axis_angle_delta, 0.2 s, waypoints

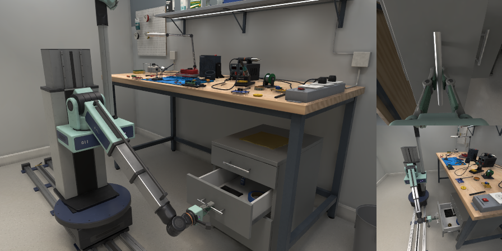R 650 329 56, -2 100 0, 0 0 -100, 11. Camera 1416 -524 796, -71 65 -27, 67 74 0

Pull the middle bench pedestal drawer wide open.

position: 0.1 -6.4 0.0; rotation: -0.14 0.20 -0.97 0.4; gripper: 0.0
